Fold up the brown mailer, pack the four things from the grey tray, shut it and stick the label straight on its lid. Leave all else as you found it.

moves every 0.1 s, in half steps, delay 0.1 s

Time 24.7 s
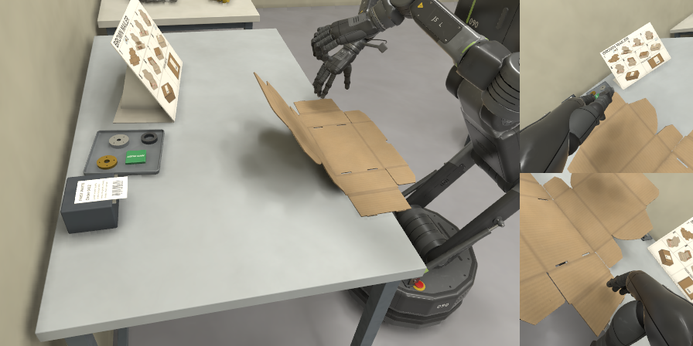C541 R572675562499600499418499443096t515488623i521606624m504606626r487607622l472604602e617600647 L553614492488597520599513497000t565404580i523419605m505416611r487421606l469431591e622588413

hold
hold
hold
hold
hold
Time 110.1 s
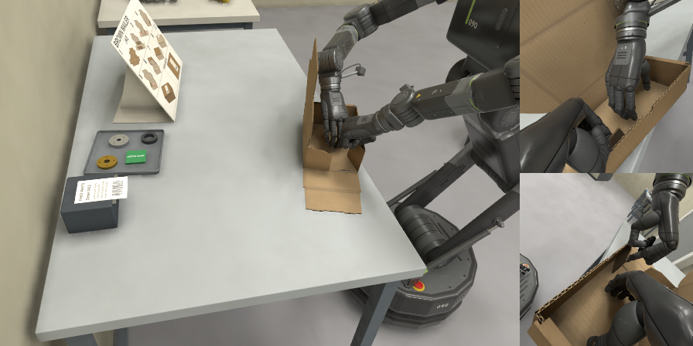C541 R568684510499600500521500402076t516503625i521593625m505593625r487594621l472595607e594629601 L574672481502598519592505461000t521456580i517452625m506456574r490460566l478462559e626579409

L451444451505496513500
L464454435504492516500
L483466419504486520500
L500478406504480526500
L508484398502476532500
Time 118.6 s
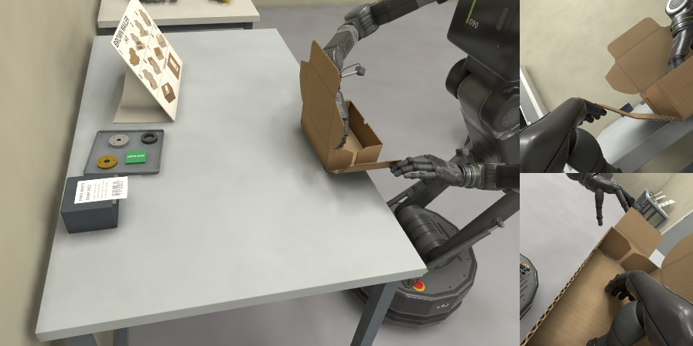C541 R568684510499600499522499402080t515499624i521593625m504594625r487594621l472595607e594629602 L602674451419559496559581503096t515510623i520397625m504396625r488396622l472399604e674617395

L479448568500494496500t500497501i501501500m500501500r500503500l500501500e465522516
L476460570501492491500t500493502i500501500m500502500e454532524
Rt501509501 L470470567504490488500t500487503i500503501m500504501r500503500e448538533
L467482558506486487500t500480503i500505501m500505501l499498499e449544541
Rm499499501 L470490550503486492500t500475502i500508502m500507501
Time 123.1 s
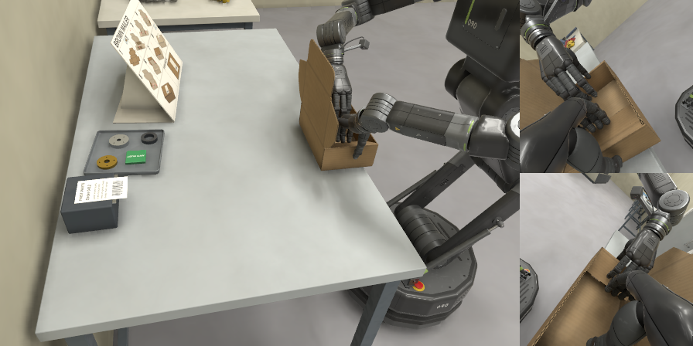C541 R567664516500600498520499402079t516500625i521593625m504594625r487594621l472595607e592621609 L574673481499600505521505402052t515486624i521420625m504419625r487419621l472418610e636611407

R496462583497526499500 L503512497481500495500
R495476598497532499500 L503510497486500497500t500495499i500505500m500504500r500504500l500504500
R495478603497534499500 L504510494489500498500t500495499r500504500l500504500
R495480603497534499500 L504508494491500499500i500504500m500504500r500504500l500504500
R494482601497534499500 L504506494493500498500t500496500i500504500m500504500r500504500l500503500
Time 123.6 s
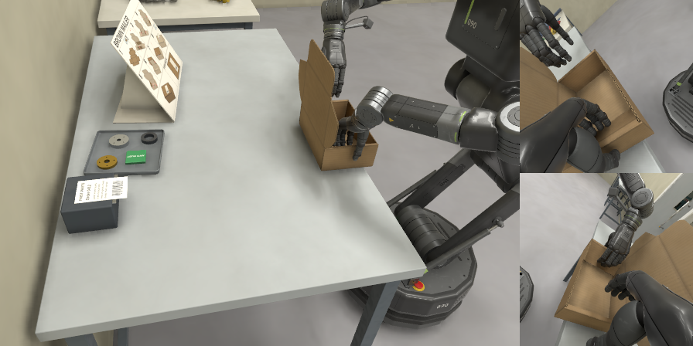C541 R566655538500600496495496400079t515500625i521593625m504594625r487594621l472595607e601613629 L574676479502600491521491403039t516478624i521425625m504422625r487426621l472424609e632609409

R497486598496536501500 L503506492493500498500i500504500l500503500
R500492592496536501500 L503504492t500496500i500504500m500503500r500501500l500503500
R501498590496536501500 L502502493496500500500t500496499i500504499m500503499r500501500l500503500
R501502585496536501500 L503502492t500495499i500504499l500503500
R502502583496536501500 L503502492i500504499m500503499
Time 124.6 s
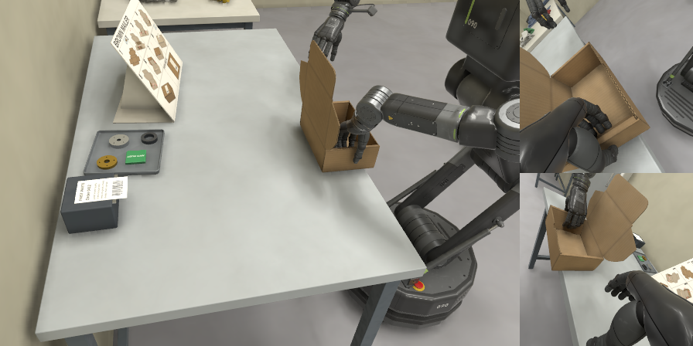C541 R565654576494599491446489417079t515500625i521593625m504594625r487594621l472595607e630584654 L575678476503599483521483404026t516471623i521430625m504429625r487430621l472430609e631608410

Lt501492498i500508499m500504499
Lt501490497i499508498m500504499r500502500l500502500
Lt501489497r500502500
Lt501487497i499508498m500504500l500502500
Lt501486496i500509498r500502499
Lt501485496i500510498m501504499r500503499
Lt501483495i500511498m501505499l501501500
Lt501482494i500511497m500506498r500501500
Lt502480493i500512496m500507498r500501500l500502500
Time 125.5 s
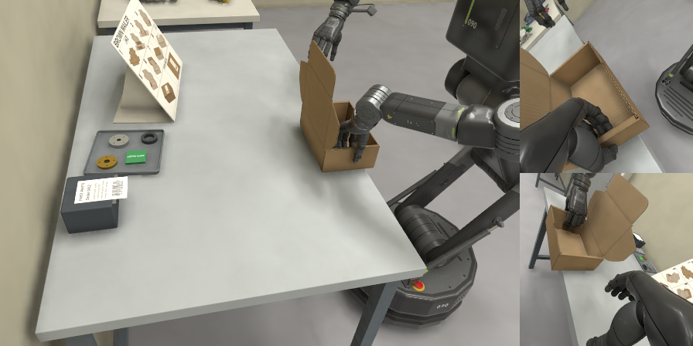C541 R565654576494599491446489416079t515500625i521593625m504594625r487594621l472595607e630584654 L575678476504598482521482404022t516469623i521434625m504432625r487434621l472434609e631607410

Lt502479492i499513496
Lt502478492r500502500
R501498497 L506500498i499513496m500507498
R503498497 L507500497t502477491r501503499
Lt502475491i500515496m500508498
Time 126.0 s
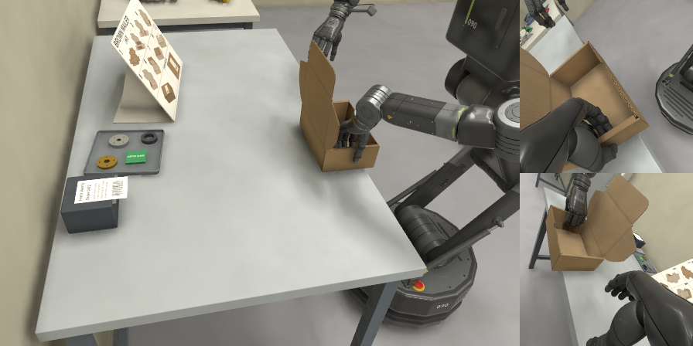C541 R565654576494599491446489416079t515500625i521593625m504594625r487594621l472595607e630584654 L575678476503598483521482404020t516468623i521434625m504433625r487434621l472436609e631607410

Lt502474490l500501500
R501498497 Lt502473489i500517495m501509497
Lt503472488r500502500
L501502497
hold
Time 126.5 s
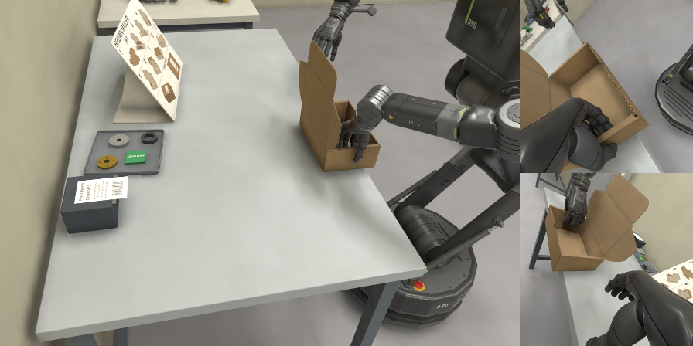C541 R565654576494599491446489416079t515500625i521593625m504594625r487594621l472595607e630584654 L576678476503598483521482404017t516467623i522435625m504434625r488436621l472437609e631607410

Lt502472488i498518494m500509497r500503499l501502500
L502496499
L500492500
Li500518494m500508498l500502500
hold
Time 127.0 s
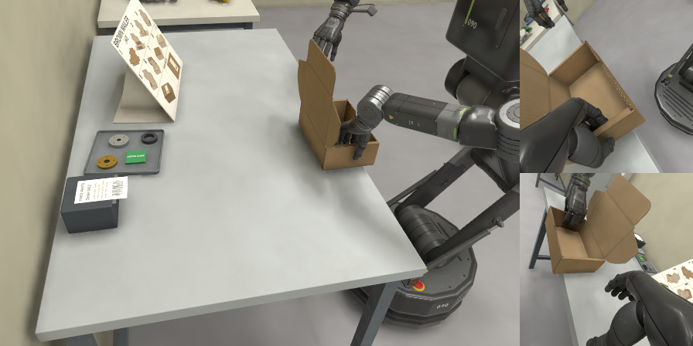C541 R565654576494599491446489416079t515500625i521593625m504594625r487594621l472595607e630584654 L576677476504598482521482404005t516458621i520439625m504438624r488438620l473439609e631607410

hold
Lt502477490i498518493m500508497r500501500l500502500
hold
hold
Lt502476488i499519492m501509496r500501500l501503499
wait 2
L501496497
hold
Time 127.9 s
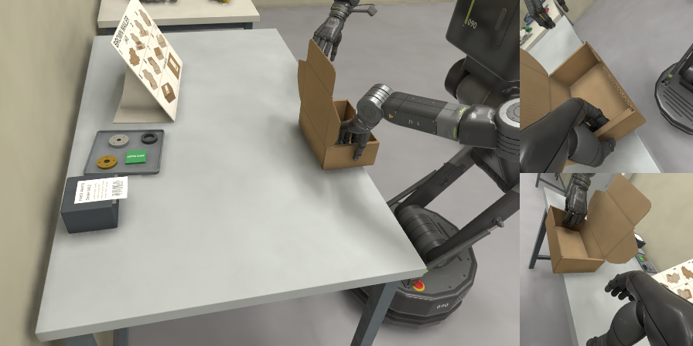C541 R565654576494599491446489416079t515500625i521593625m504594625r487594621l472595607e630584654 L575677476504598482521482404005t516459622i522440625m505440624r488439620l473442609e631607410

hold
hold
L484496504
L468494510500498500500e474494521
L455492516
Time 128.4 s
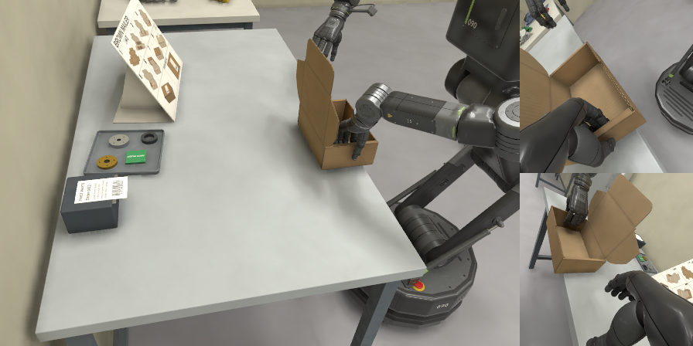C541 R565654576494599491446489416079t515500625i521593625m504594625r487594621l472595607e630584654 L574676476504598482521482404004t516459622i522440625m505440624r488439620l473442609e631607410

L455496516500496500500
L456498515500496500500
L460498513
L473498508501498502500
hold
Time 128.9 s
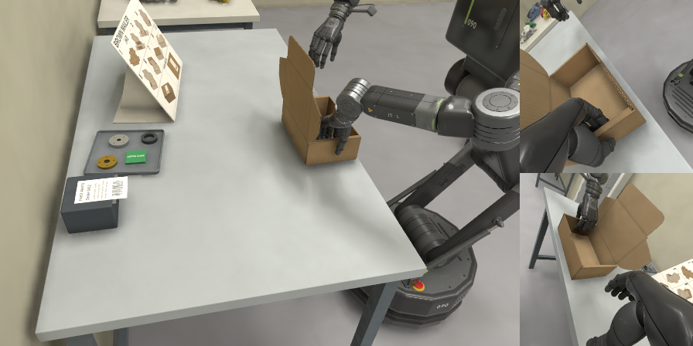C541 R565654576494599491446489416079t515500625i521593625m504594625r487594621l472595607e630584654 L563676481505598483523482404004t516459622i522440625m505440624r488439620l473443609e623607418

hold
hold
B502500503
Lt501477489m500510496r500501500l500501500 B507498511
B515497523
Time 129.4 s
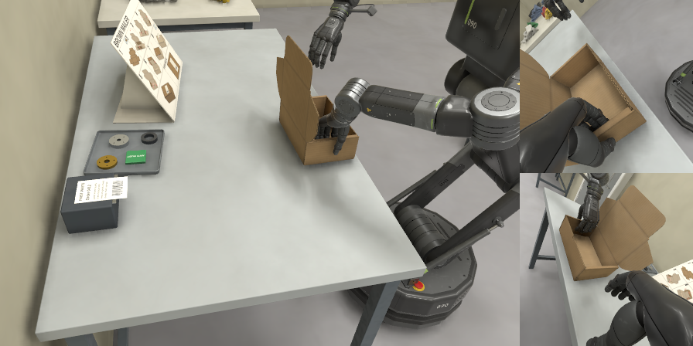C541 R564654575494599491447489416079t515500625i521593625m504594625r487594621l472595607e629584654 L562676480504598483524482405004t516459622i522440625m505440624r488439620l473443609e622607419

B523495535
B531494546
B538493555
B543493564
B546493570
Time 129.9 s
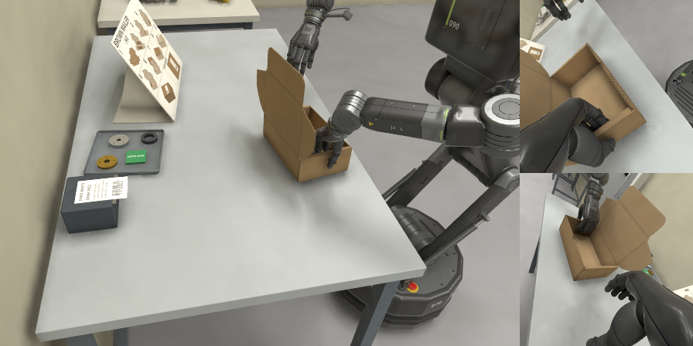C541 R542654556496599490461489409079t515500625i521593625m504594625r487594621l472595607e597584646 L554676462507598484539482410004t516460622i522441625m505440624r488440620l472442609e623607412

L503498497 B550492576
B552492578
Lm500510495r500502500l501502499 B553492578
B551492575
B549492574
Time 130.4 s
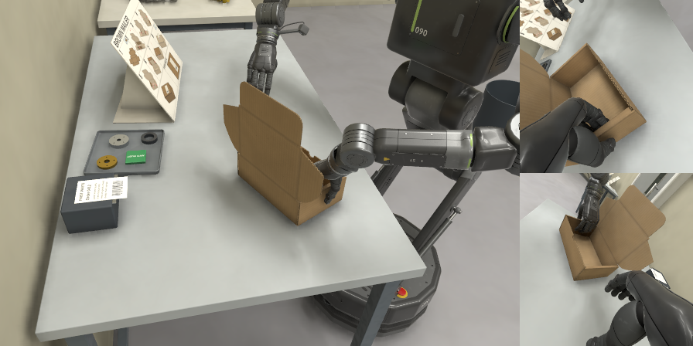C541 R510654514499599489488489401079t515500625i521593625m504594625r487594621l472595607e540584617 L549676427511598486563482424004t516460622i522441625m504440624r488440621l473443609e630607398

B545493567
B541493561
Lr500502499l501500500 B535494552
B527495542
B520496530
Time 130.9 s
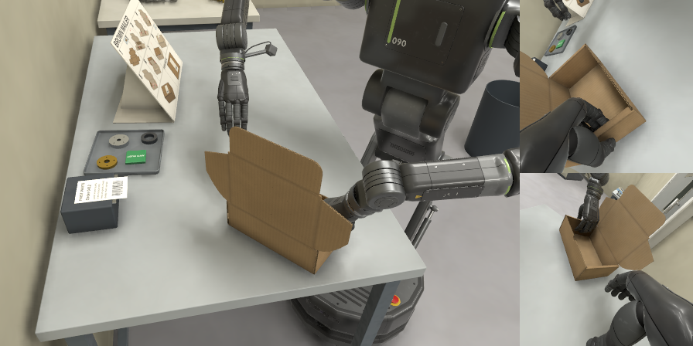C541 R494654473502599490511489401079t515500625i521593625m504594625r487594621l472595607e498584579 L552676398514598490579482441004t516460622i522441625m504441624r488441621l473443609e638607388

Ll499500500 B512497519
hold
hold
L503498503 B500500500
L502504499t500477490l500501500
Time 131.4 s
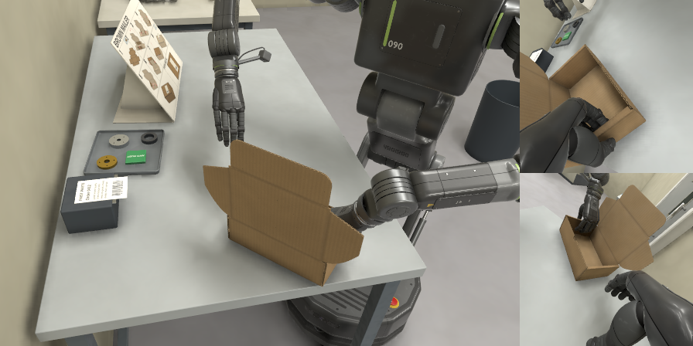C541 R493654466502599489516489402079t515500625i521593625m504594625r487594621l472595607e489583568 L554676393514598490581482444004t516460622i522440625m504441624r488441620l473443609e641607386

L500512496
L499516498
L502514499
L503508501
Lt500481492i499513495m500507497l500501500
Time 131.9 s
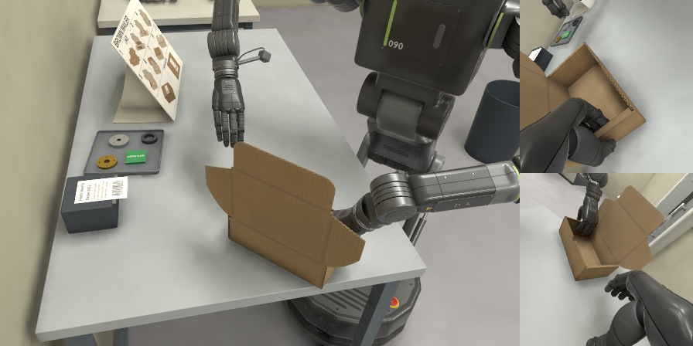C541 R493654465502599489516489402079t515500625i521593625m504594625r487594621l472595607e489584567 L554678392514598490581483445004t516461623i522442625m504442624r488442620l473444609e640608387

Lt500493498i499504499m500502499r500500501l500501500
Lt500501500i500499500m500499500r500499500l500499500
Lt500501500i500498500m500498500r500498500l500498500
L504506500t500501499i500498500m500498500r500497500l500497500
Lt500501499i500498500m500497500r500497500l500496500
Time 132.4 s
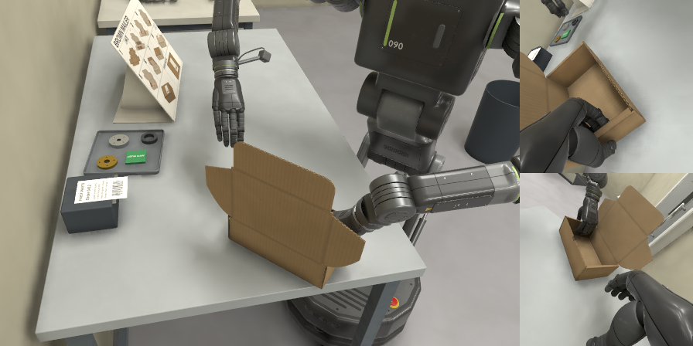C541 R493654465502599489516489402079t515500625i521593625m504594625r487594621l472595607e489584567 L554679392514598490581482445009t516463624i521440625m504440624r488440620l473443609e640609387

Lt500507500i500494500m500494501r500494500l500493500
Lt500513501i500489500m500490501r500491501l500490500
Lt500511501i500492500m500492501r500493501l500491500
Li500497501m500497501l500492500
L502494499
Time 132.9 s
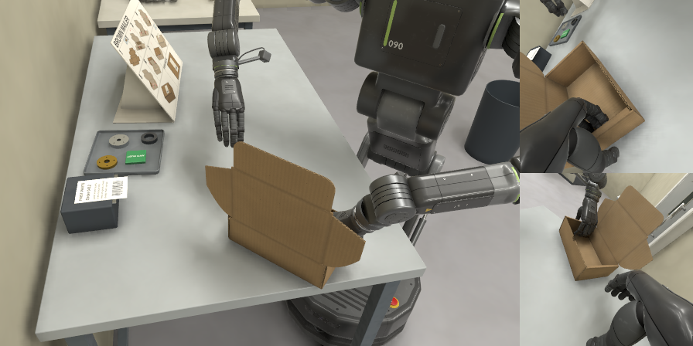C541 R493654465502599489516489402079t515500625i521593625m504594625r487594621l472595607e489584567 L554679392515598490581482445030t516475624i521430625m504430625r488431621l473431609e640609387

L503476501i500501500r500499500
L503456501501500502500t499497501i500503500m500503500r500502500l500502500
L503442501505500507500t500496499i500504499m500501499
L506440498510498513500t500489498i499507499m500503499r500504500l500505500
L509444496512496519500t500497500i500503500m500503500l500503500
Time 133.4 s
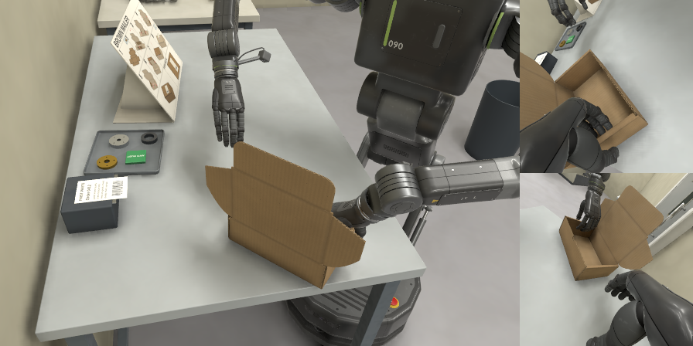C541 R493654465502599489516489402079t515500625i521593625m504594625r487594621l472595607e489584567 L554671393512599492582486444025t515473624i521434625m504432625r488432621l473430609e642606386

L513452495512496519500t500492498i500504499m500502500
L516466492510498513500t500503501i500499500
L516482492507500508500t500496499i500503499m500501499
L510494494503500503500t501489497i500507498m500503499
Lt500500501i500499500m500500501
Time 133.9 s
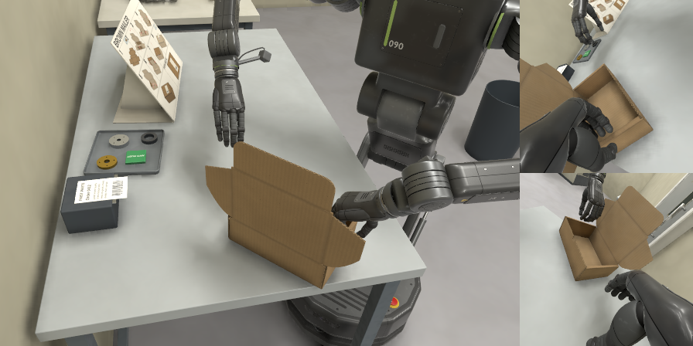C541 R493654465502599489516489402079t515500625i521593625m504594625r487594621l472595607e489584567 L556662391500600500584500445015t515467623i521438624m504435624r488434621l473432609e651606385

Lt499507502i500496501
Li500494502m500499501
hold
Rt499499499i500501500m500499500 Lt500502500
Rt500497500i499504501m500488499r500493500l500498501
Rt500493500i497508500m501462482r500467491l502481504
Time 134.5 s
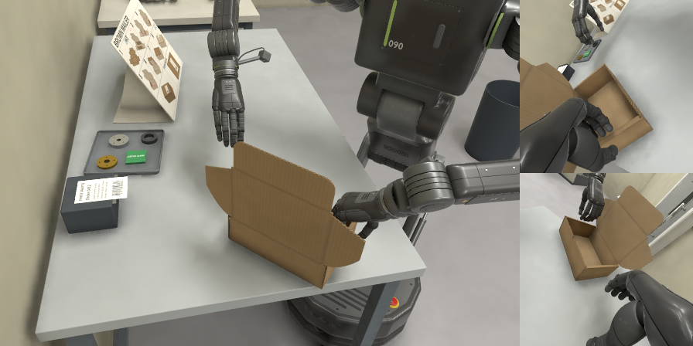C541 R493654465502599489516489402079t515500625i521593625m504594625r487594621l472595607e489584567 L557662391500600500584500446021t514471624i521435625m504435625r488434621l473432609e651606385

Rt500490499i495510499m502455463r502449468l506454493
Rt500491498i496507498m502468457r503458451l508446467
Rm502487472r502481459l504466451
Rr501496477l501491465
Rm500498493l500501485
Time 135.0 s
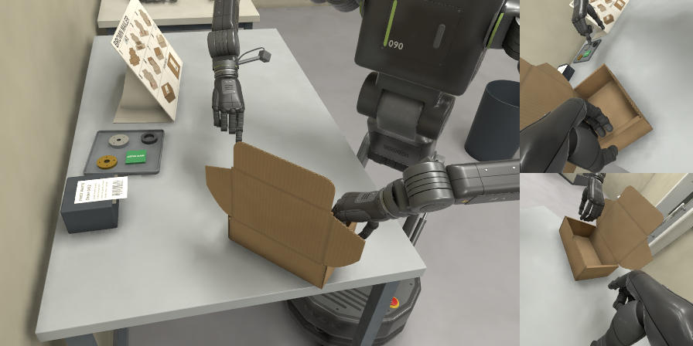C541 R493654465502599489516489402071t515488623i516604624m506545581r490541575l479537577e489584567 L557662391500600500584500446021t515471624i521435625m504435625r488434621l473432609e651606385

hold
Rr500500498l501500498
Rm500500499
Rl500500498
R494498500500504500500t500510502i499496501l500501498 L504500500
R468502502502518499500t500515502i499490501 L508504499
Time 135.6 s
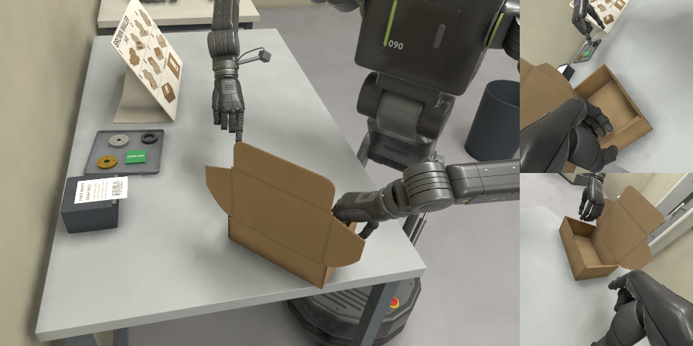C541 R493654465502599489516489402071t515488623i516604624m506543574r490540566l479538561e489584567 L557662391500600500584500446021t515471624i521435625m504435625r488434621l473432609e651606385

R446506504502530499500t500515499i500488500 L507508497
R435508504502536499500t500511494i500491498 L506504498e504496499
R433508505502536499500t500508491i500491490
R433506505502536499500t500504494i500495492
R433506505502538499500t500502496i500497494
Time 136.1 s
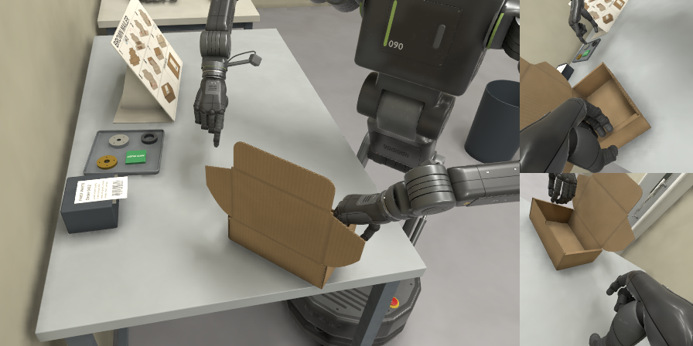C541 R480656466501600491493491401043t515507619i515587623m506543574r490540566l479539560e489584567 L557663391500600500584500446021t515471624i521435625m504435625r488434621l473432609e652605385

R435506504502538499500t500505498i500498501m500500499r500500499l500500499
R435506504502540499500t500500499i500499499m500501500r500501500l500500499
R435506504502540499500t499500499i500500498l501500500
R433506505502540499500m500500501r500500501l500500501
R432506503502540499500
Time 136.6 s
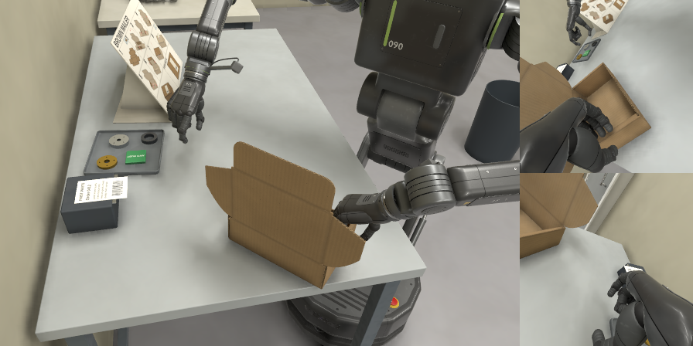C541 R463658467500600492460493409038t515511615i515583616m506544574r490540566l479539559e488586566 L557663391500600500584500446021t515471624i521435625m504435625r488434621l473432609e652605385

R434506502502540499500t500499500
R435506504502540499500
R435504504502540499500 L502502499
R435506504502542499500 L502512499
R433506505504542500500 L503520501
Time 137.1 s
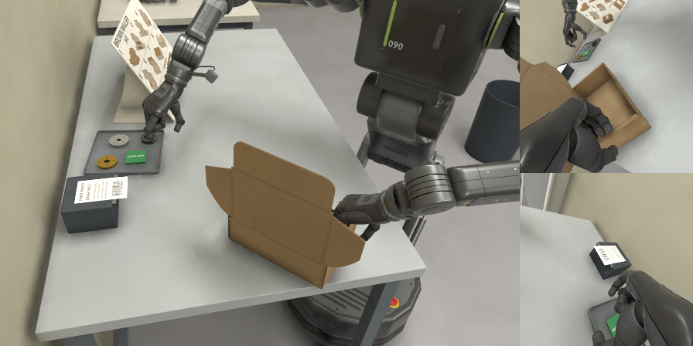C541 R446660468499600494431495428039t515510615i515584615m506544575r490540566l479539560e487593561 L557663391500600500584500446021t515471624i521435625m504435625r488434621l473432609e652605385

R435506504504540500500 L503524501
R434506502502538499500 L506532500
R434508502502538499500 L507540497
R434508502504540499500 L509544496i500496502m500497501
R434506500504538499500 L511544496i500494502m500496502
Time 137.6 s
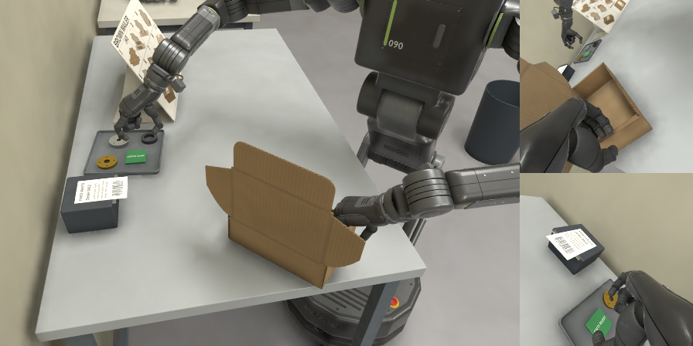C541 R429663470499600496410498456039t515510615i515584615m506544575r490540566l479539560e485602553 L556665391498600500584502446018t515471624i521439624m504438624r488434621l473432609e651607386

R431508499503538501500 L513542495498500494500i500492503m500495502
R428508498503536501500 Li500491504m500494503
R431508499504536499500 Li500490504m500493503
R431508499504536499500 Li500489504
R444508498503530501500 Li500488504m500493503
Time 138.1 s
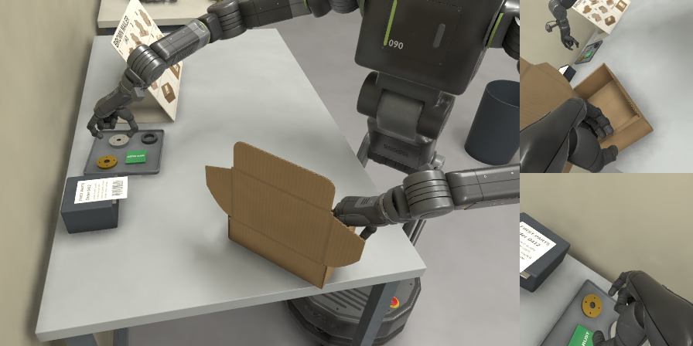C541 R411665471500600498401500487039t515510615i515584615m506544575r490540566l479539560e483609538 L556665392497600501584503446017t515471624i521440624m504438624r488434621l473432609e652608386

R467504498 Li500487504m500496502
R489500498501506502500 Li500486504m500502499
R499498496 Li500485504
Li500484505m500503499
Li500483505
